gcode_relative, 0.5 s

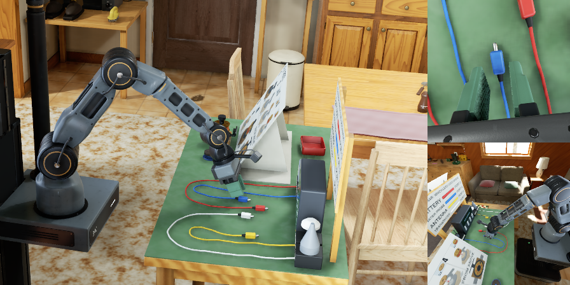R 565 135 37, 42 0 -91, 0 -100 0, 26. Base. Camera 775 -1732 1056, -14 90 -42, 98 18 5

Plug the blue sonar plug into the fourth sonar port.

G91 G1 X4.3 Y-0.5 Z-14.3
